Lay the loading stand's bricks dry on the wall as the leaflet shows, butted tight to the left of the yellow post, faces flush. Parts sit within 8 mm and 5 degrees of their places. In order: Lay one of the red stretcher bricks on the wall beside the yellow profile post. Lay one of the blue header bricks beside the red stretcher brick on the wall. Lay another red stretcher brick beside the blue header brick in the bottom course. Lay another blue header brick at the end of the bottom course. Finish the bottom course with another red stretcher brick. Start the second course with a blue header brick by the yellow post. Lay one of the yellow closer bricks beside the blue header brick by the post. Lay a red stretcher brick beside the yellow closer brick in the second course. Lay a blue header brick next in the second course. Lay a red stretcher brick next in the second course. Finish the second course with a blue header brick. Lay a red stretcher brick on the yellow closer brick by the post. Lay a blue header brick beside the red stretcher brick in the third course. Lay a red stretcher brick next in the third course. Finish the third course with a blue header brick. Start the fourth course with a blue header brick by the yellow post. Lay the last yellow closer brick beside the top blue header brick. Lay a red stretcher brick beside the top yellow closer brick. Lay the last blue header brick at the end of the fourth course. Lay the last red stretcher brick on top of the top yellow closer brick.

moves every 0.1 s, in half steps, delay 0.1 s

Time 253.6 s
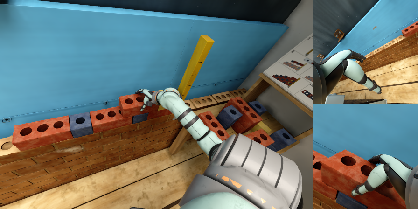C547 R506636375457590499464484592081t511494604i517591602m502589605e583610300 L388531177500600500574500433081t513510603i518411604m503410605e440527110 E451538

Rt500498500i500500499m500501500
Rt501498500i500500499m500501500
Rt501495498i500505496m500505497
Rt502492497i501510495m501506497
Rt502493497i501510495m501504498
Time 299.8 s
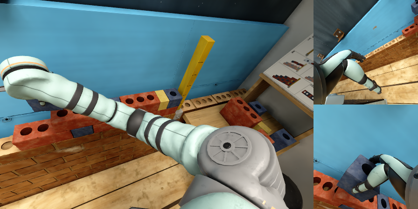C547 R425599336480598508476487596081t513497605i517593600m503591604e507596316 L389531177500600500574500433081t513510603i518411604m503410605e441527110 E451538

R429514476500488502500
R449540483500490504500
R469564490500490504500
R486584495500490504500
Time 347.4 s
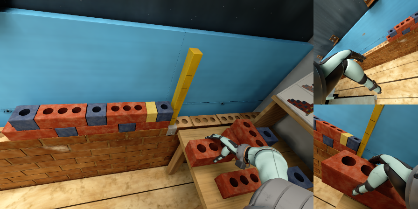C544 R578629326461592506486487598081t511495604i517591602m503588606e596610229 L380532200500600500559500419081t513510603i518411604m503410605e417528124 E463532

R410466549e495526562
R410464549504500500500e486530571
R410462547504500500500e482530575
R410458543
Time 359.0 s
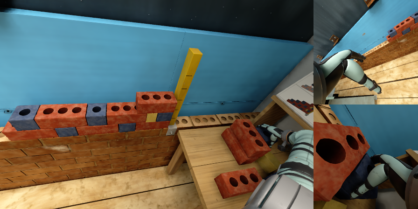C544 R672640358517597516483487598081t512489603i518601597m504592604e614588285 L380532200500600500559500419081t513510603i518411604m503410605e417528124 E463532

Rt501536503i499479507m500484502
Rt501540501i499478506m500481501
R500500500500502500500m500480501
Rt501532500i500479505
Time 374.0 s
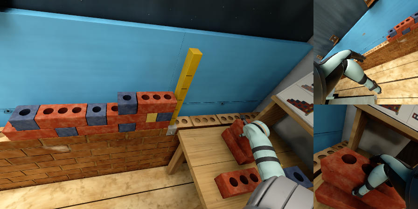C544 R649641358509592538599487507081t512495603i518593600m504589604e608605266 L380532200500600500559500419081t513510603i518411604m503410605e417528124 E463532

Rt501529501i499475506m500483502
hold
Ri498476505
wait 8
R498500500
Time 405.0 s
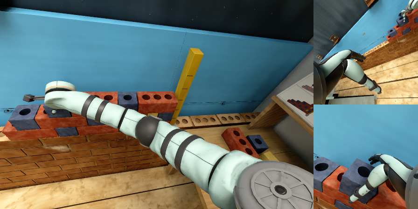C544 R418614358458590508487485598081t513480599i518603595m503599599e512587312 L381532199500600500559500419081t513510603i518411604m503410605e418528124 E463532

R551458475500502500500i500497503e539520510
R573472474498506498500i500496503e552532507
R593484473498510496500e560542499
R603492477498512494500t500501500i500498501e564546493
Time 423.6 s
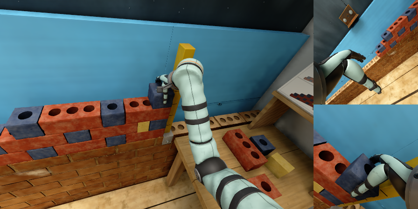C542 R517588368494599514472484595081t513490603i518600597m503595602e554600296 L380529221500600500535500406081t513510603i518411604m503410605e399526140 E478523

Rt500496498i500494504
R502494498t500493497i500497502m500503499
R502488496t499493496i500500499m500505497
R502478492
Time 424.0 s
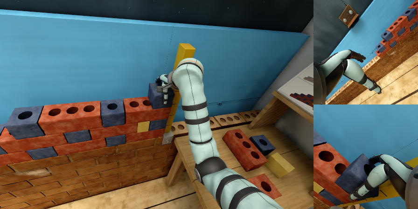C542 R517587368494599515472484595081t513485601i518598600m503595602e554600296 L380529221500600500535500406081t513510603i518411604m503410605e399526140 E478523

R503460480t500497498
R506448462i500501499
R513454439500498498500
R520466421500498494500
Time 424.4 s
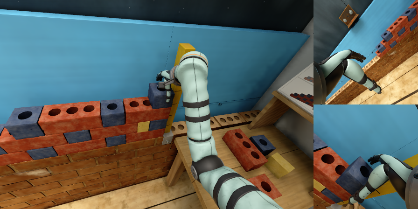C542 R518580364494599515472484595081t512480598i518599598m503600599e551598297 L380529221500600500535500407081t513510603i518411604m503410605e399526140 E478523

R535488416501496490500e466526472
R552508421503494484500e496534466
R569526436505492478500e530540464
R581540451505490476500e568544460
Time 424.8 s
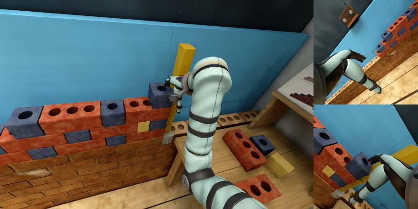C542 R526578347500598518467483593081t512480598i518599598m503600599e546604291 L380529221500600500535500406081t513510603i518411604m503410605e399526140 E478523

R588550467507488474500e606542454
R591552477508488470500
R591554485510488469500
R592554489512486471500
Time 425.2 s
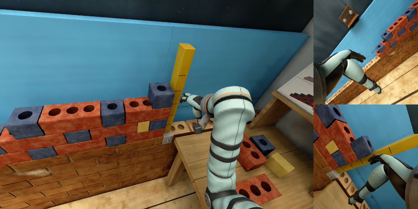C542 R545588340518595526456484589081t512480598i518599598m503600599e567613281 L380529221500600500535500406081t513510603i518411604m503410605e398526140 E478523

R594552491515486473500
R594550493513488477500
R594550495511492481500e561504405
R594548495509494485500e545500409
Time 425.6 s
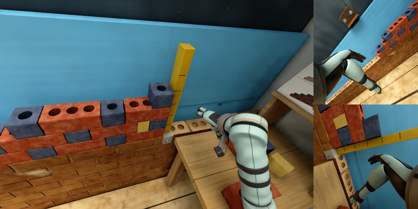C542 R566600340533586538445485582081t512480598i518599598m503600599e592616262 L380529221500600500535500406081t513510603i518411604m503410605e398526140 E478523

R596546491507494490500e539496416
R598544489506496492500
R597540487502500498500
R599534485498504502500
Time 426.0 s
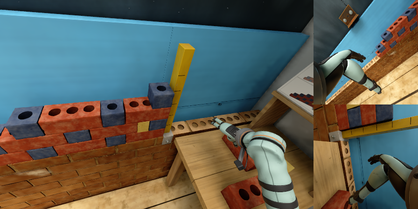C542 R587611340538581544440485579081t512480598i518599598m503600599e602615244 L380529222500600500535500406081t513510603i518411604m503410605e398526140 E478523

R601532481494506506500e526482463
R601528478492506508500e524480471
R601524478493508510500e529474478
R601520476493508512500e529472484
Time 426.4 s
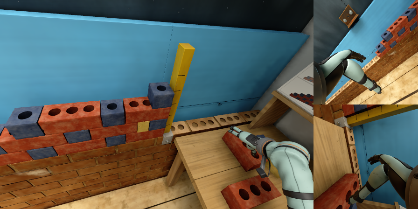C542 R610619337536584540443486581081t512480598i518599598m503600599e609611235 L380529222500600500535500406081t513510603i518411604m503410605e398526140 E478523

R603518474491508513500e530472490
R605518474491508513500e528472498
R605516476493508510500e526474505
R603512478494506508500e525476513
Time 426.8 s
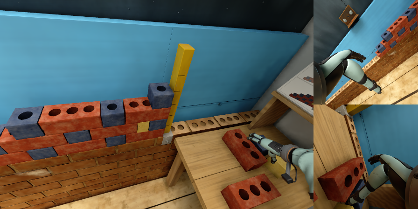C542 R632624333530590532449487585081t512480598i518599598m503600599e616605233 L380529222500600500535500406081t513510603i518411604m503410605e398526140 E478523

R601514479
R599514481498502500500
R587514483
R567514486
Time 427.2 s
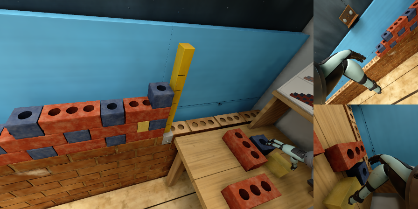C542 R655627330526592528452487587081t512480598i518599598m503600599e621599237 L380528222500600500535500406081t513510603i518411604m503410605e398526140 E478523

R544512490
R524510495
R510504497
hold
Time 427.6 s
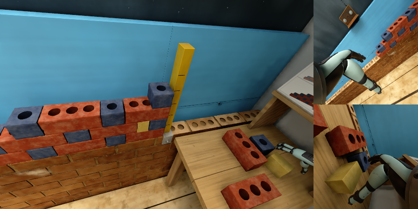C542 R666631328527592528452487587081t512480598i518599598m503600599e622596241 L380528222500600500535500406081t513510603i518411604m503410605e398526140 E478523

hold
hold
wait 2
R498498498
hold
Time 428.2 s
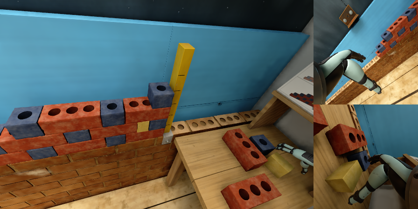C542 R667631328527592528452488587081t512480598i518599598m503600599e623596241 L380528222500600500535500407081t513510603i518411604m503410605e398526140 E478523

hold
hold
R498504500
R498514500
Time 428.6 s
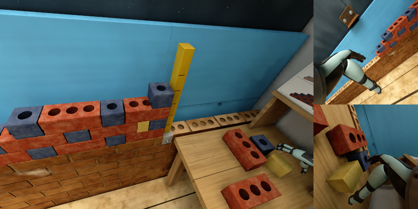C542 R667631328527592528452488587081t512480598i518599598m503600599e622596241 L380528222500600500535500406081t513510603i518411604m503410605e398526140 E478523

R500528498502500500500
R500540498
R500540498
R500534498
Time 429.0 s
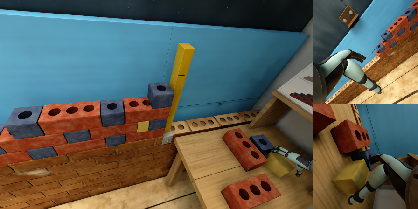C542 R666639329527592529452487587081t512480598i518599598m503600599e620599243 L380528222500600500535500406081t513510603i518411604m503410605e398526140 E478523

R500524498
R500512498
R500504498
hold
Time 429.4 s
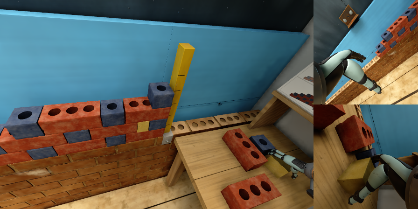C542 R667644329527592529452487587081t512480598i517600597m503600599e619600244 L380528222500600500535500406081t513510603i518411604m503410605e398526140 E478523

Ri501498502
Rt500502501i501501500m500497502
R500498498t500505502m500495503
Rm500495503
Rm500495503
Rt500501501m500495503
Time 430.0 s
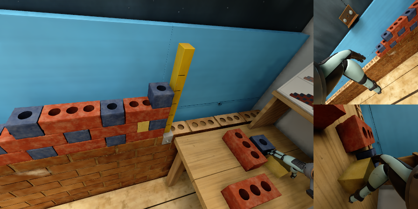C542 R666644328527592529452487587081t512483600i517602596m503596602e619600244 L380528222500600500535500407081t513510603i518411604m503410605e398526140 E478523

Ri500499500m500495502
Rt500498500i500497502m500499500
Rt500505501i500492504m500496500
Rt501519504i500485506m500491501
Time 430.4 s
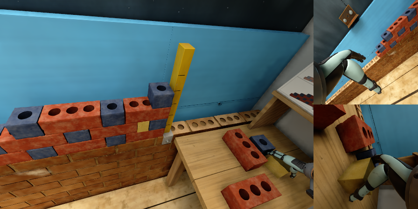C542 R666644329527592529452487587081t512484600i517602597m503593604e619600244 L380528222500600500535500406081t513510603i518411604m503410605e398526140 E478523

Rt502533504i500476507m500486501
Rt502532503i500477506m500487502
Rt501528501i500478505m500485501
hold
Rm500485501
R502502496
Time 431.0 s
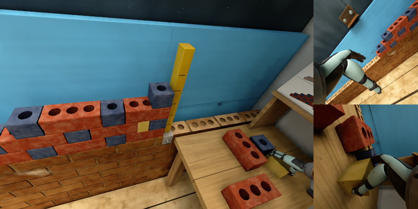C542 R666644329527592529452487587081t513496604i517593600m503589605e619600244 L380529222500600500535500407081t513510603i518411604m503410605e398526140 E478523

Rt501528500
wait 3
R504496494
R506484492500498500500
R506460492
R502432492
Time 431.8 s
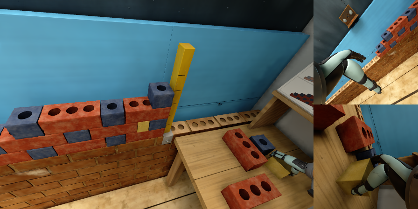C542 R667643328527592528452488587081t514495604i517591601m504588605e619600243 L380528221500600500535500406081t513510603i518411604m503410605e398526140 E478523

R491406484t498530500e514482467
R479398481e514480459
R459410488502502500500
R438426497
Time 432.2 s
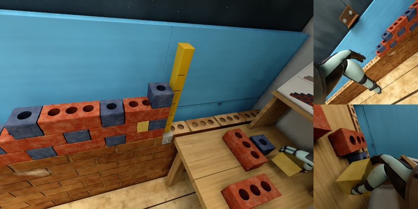C542 R665626325527592528452488587081t514495604i517592600m504589605e623596236 L380528221500600500536500407081t513510603i518411604m503410605e398526140 E478523

R418440504500502500500
R406450511
R401456517e495504488
R399462519502502502500e494508498
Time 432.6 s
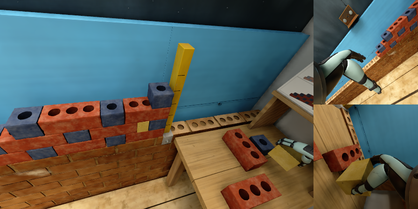C542 R648614325529592528453488588081t514495604i517592600m504589605e624594228 L380528222500600500535500407081t513510603i518411604m503410605e398526140 E478523

R397466522
R397468522
R397468524502502502500
R397468524e502504536
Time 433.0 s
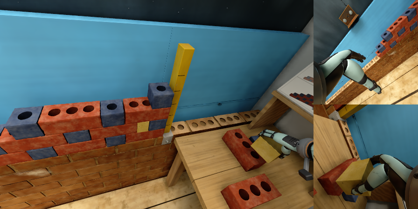C542 R626608329529592528454488588081t514495604i517592600m504589605e624595229 L380529222500600500535500407081t513510603i518411604m503410605e398526140 E478523

R397468524500502502500e501504548
R397470524500502500500
R399468523502502500500t498529500i500481505m500485501
R399468521502502502500
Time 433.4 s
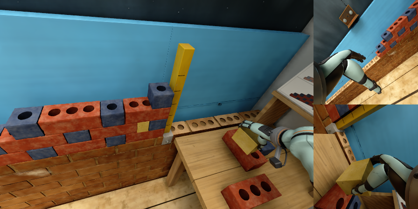C542 R603603334530592527457488589081t514495604i517592600m504589605e624595239 L380529222500600500535500407081t513510603i518411604m503410605e398526140 E478523

R399466520500502502500
R399466518e493480589
R399464516500502502500
R396462512
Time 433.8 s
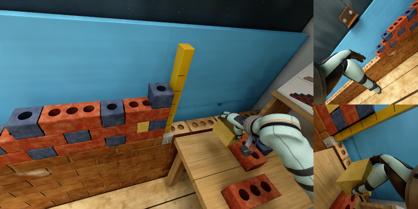C542 R581598337530592526459488590081t513496604i518593600m504589605e623591256 L380529222500600500536500407081t513510603i518411604m503410605e398526140 E478523

R398462506500502502500e473464602
R398460500e461466602
R399458493500502502500e451462601
R399456487e441462597
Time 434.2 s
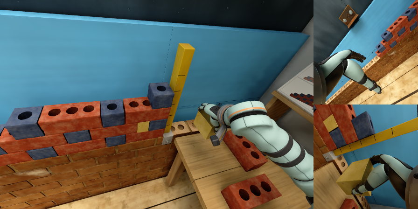C542 R558591338531592525461488591081t513496604i518593600m504589605e616582278 L380529221500600500535500407081t513510603i518411604m503410605e398526140 E478523

R401456481500502502500e431460594
R401456477
R399456477500500502500e422426584
R399456477500502502500e422400578
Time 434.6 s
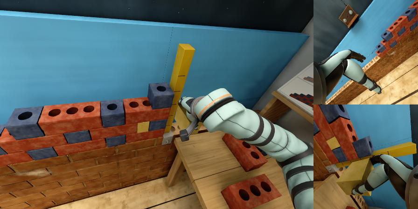C542 R537583334531592525463488592081t513496604i518593600m504589605e601572298 L380529221500600500536500407081t513510603i518411604m503410605e398526140 E478523

R401458483500502502500e415394565
R403460491e411406549
R412470509498500502500e416436533
R426482530498500502500t500528500e429472522
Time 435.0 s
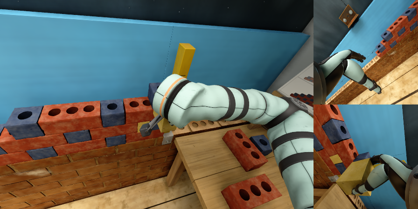C542 R515575330532591525465487593081t513496604i518593600m504589605e582549311 L380529221500600500536500407081t513510603i518411604m503410605e399526139 E478523

R439494555500500504500e443514515
R452506577500500504500e451548513
R467516590500500502500
R481524591500500502500
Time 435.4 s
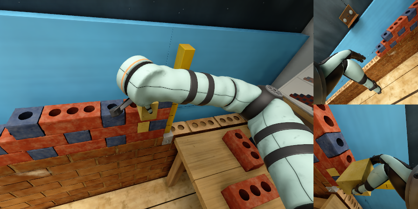C542 R501575342532592524466487593081t513496604i518593600m504589605e568549315 L380529221500600500535500407081t513510603i518411604m503410605e399526140 E478523

R492526577e478552497
R499528558
R504524534
R505516516
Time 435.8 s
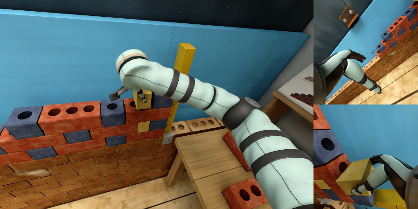C542 R497581359533592523467488594081t513496604i518593600m504589605e563559314 L380529221500600500535500407081t513510603i518411604m503410605e399526139 E478523

R504506506
hold
hold
hold
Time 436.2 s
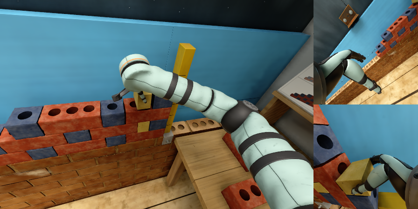C542 R498584362532592524466487593081t513496604i518593600m504589605e563561314 L380529221500600500535500406081t513510603i518411604m503410605e399526139 E478523

hold
hold
R504494496
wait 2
R502492498
hold
R502494498
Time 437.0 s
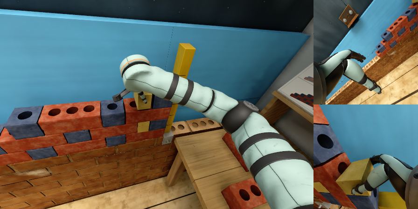C542 R498584362532592524466487593081t513496604i518593600m504589605e564561314 L380529221500600500535500406081t513510603i518411604m503410605e399526139 E478523

R506496504500502502500
R513500509
R512502507
R508502502502500502500
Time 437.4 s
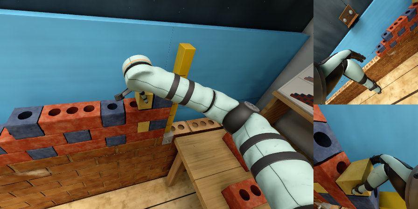C542 R499586363531592523467487594081t513496604i518593600m504589605e565561314 L380529221500600500535500406081t513510603i518411604m503410605e399526139 E478523

R504500498
R502502496t499522501i499485504m499488501
Rt500507501i500495502m500496501
Rt500499500i500501500m500501500
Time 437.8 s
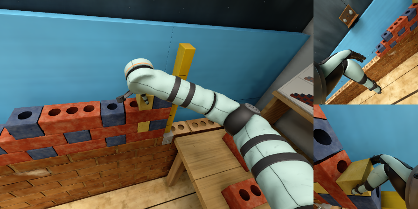C542 R500587364530592524467486594081t513495604i518593600m504589605e566562314 L380529221500600500535500406081t513510603i518411604m503410605e399526139 E478523

Ri500502499m500502499
Rt500500501i500502499m500502499
Rt500499500i500502498m500503498
Rt501498500i500503498m500504498
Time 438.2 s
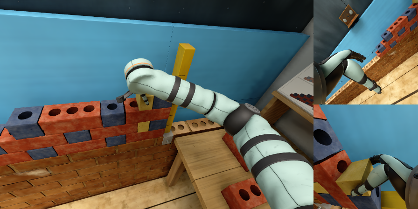C542 R500587364530592524467486593081t513491604i518596599m504592605e566562314 L380529221500600500535500406081t513510603i518411604m503410605e399526140 E478523

Ri500503498m500503498
Ri500501499m500501499
R502498500t501501500i500498501
Rt501502500i500496502
Rt501503500i500495503
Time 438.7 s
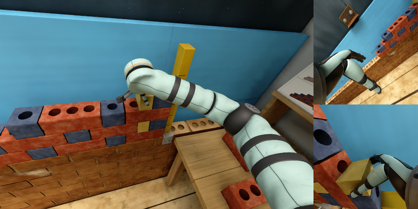C542 R499587364530592524467486593081t514489603i518597598m504594603e566563314 L380529221500600500535500407081t513510603i518411604m503410605e399526140 E478523

Rt501504500i500495503
Rt500500501i500506497m499500500
Rt499502501i500503499m499498501
R502496498t499504501i500499500
